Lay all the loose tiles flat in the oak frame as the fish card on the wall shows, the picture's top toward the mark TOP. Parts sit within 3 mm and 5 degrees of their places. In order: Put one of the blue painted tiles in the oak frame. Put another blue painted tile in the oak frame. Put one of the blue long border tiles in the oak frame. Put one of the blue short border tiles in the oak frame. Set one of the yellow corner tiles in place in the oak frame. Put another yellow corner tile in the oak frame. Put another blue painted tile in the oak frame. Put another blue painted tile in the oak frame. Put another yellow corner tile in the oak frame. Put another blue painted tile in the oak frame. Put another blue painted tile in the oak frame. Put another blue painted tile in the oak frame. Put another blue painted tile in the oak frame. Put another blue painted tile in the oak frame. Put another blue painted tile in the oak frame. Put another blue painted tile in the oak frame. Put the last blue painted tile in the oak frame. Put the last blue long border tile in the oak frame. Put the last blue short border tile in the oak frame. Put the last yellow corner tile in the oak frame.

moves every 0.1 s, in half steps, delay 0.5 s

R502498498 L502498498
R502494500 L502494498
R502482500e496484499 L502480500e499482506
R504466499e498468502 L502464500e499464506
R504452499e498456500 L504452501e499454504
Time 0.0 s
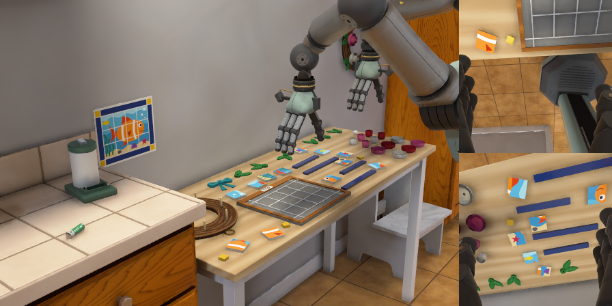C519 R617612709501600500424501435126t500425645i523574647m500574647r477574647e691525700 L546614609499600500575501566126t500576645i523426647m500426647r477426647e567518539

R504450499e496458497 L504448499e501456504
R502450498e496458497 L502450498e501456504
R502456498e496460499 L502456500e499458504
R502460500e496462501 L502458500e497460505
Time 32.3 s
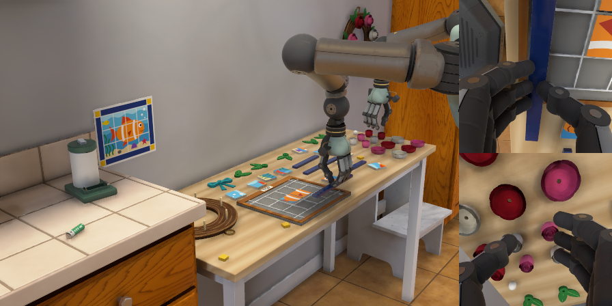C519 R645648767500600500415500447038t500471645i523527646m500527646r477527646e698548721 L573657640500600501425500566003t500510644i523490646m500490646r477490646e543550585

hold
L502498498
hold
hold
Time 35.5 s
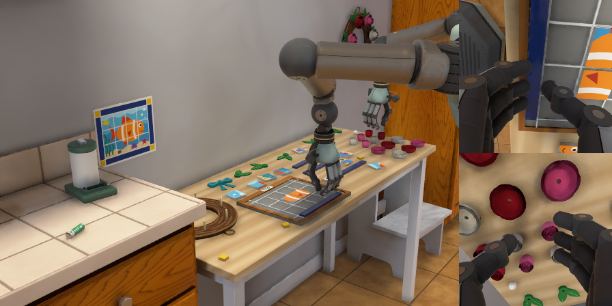C519 R644648767500600500415500447038t500471645i523527646m500527646r477527646e698548721 L565656630500600500425500566011t500515645i523487647m500487647r477487646e540551569

L557498616e562506613
L557498616502502500500e570504606
L557498618e581506603
L554498613502502500500e588516596
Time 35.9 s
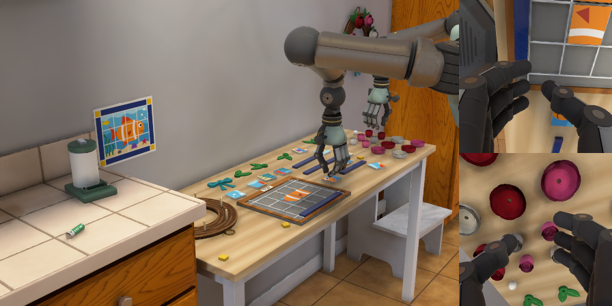C519 R644648767500600500415500447038t500471645i523527646m500527646r477527646e698548721 L573650648500600499425500566011t500515645i523487647m500487647r477487646e545546589

L550498604e589516584
L543498589502502500500
L529498559
L515496534
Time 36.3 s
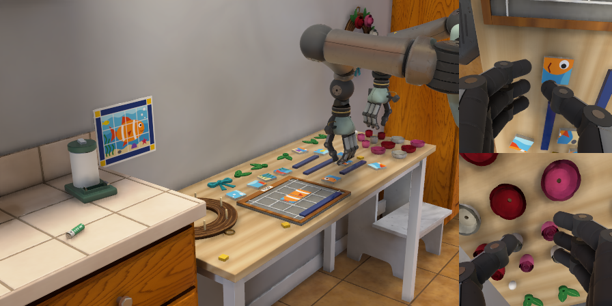C519 R644648767500600500415500447038t500471645i523527646m500527646r477527646e698548721 L585650674500600499426501567011t500515645i523487647m500487647r477487646e558547613

L505498513
hold
hold
L500498498
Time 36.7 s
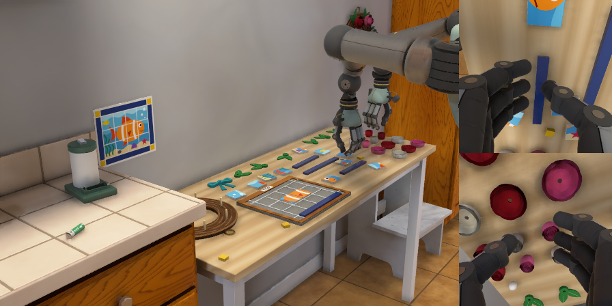C519 R645649767500600500415500447038t500471645i523527646m500527646r477527646e698548721 L597650698500600499427501568011t500515645i523487647m500487647r477487646e576550631

hold
L500500498
L505510503
L512522511
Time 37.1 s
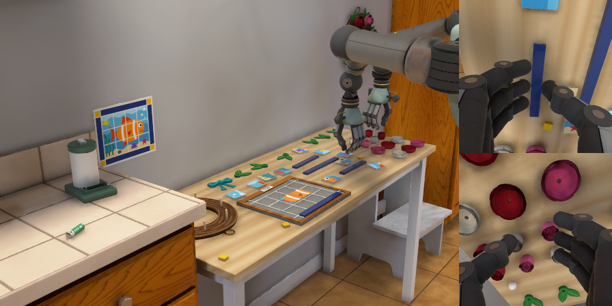C519 R644648767500600500415500447038t500471645i523527646m500527646r477527646e698548721 L599650701500600500427500568011t500515645i523487647m500487647r477487646e582551634

L520534521
L525542528500498500500
L526546530
L524542530
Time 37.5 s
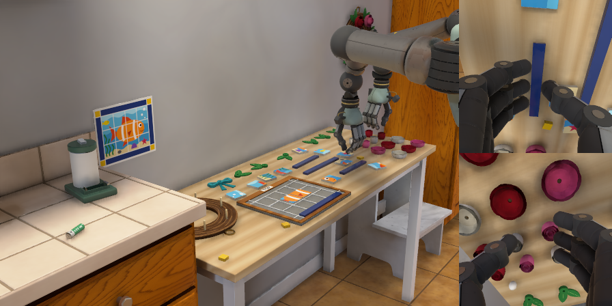C519 R645648767500600500415500447038t500471645i523527646m500527646r477527646e698548721 L599650702500600500427500568011t500515645i523487647m500487647r477487646e582551634

L518538520
L510532510
L505524503
L502516498
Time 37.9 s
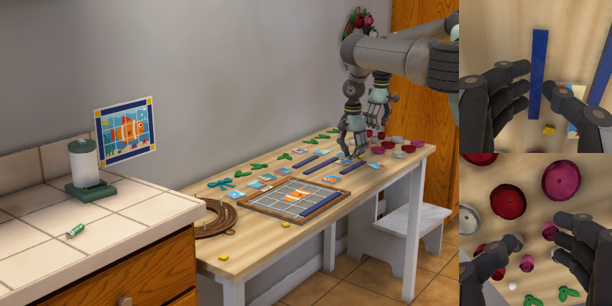C519 R645649767500600500415500447038t500471645i523527646m500527646r477527646e698548721 L603659707501600499426501568011t500515645i523487647m500487647r477487646e590557639

hold
hold
hold
Lt500499499i500501500m500501500r500501500
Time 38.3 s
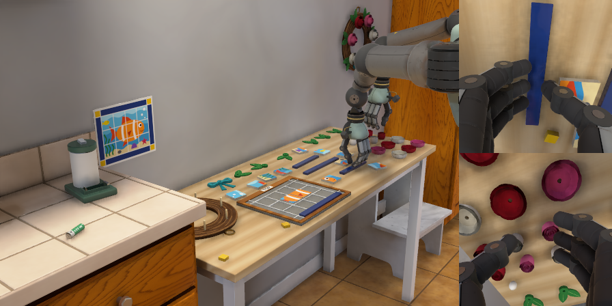C519 R645648767500600500415500447038t500471645i523527646m500527646r477527646e698548721 L607667712500600499426501567011t500515645i523487647m500487647r477487646e601565643

Li500505500m500505500r500504500
Lt500499500
Lm500505500r500499500
L497500495i500505500m500506500
Li500506500
Lm500506499
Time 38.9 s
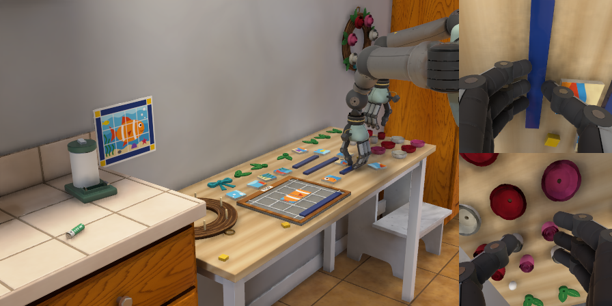C519 R645648767500600500415500447038t500471645i523527646m500527646r477527646e698548721 L607668712500600500426501568010t500515645i523487646m500487646r477487646e603566643

Lt500494498i500503498m500504498r500503499
Lt500489496i500505497m500506497r500506498
Lt500486494i500507496m500507496r500508497
Lm500507497r500506498
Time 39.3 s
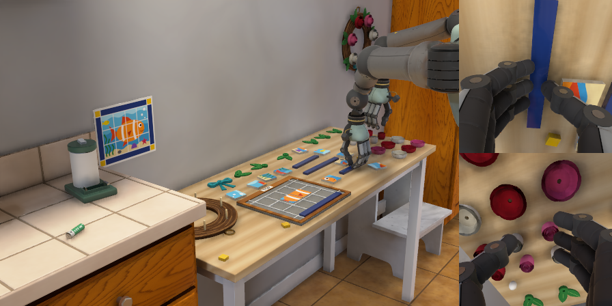C519 R645648767500600500415500447038t500471645i523527646m500527646r477527646e698548721 L607668712501600500426501568007t500515645i523490647m500490647r477487646e603566643

hold
hold
hold
L499500496
